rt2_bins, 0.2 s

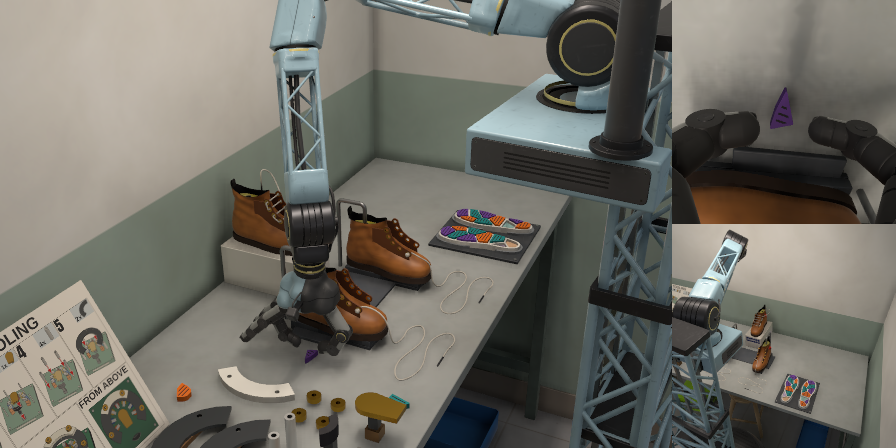R 453 310 28, 5 1 -100, 97 22 5, 36, tips 0 -31 158, 30 124 157, 0 29 160, -30 124 157. Camera -322 1329 945, 51 -74 -45, -83 -55 -3

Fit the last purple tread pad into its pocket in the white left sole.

0 128 128 124 127 129 128 195 128 128 128 128 128 128 128 128 128 128 128 128
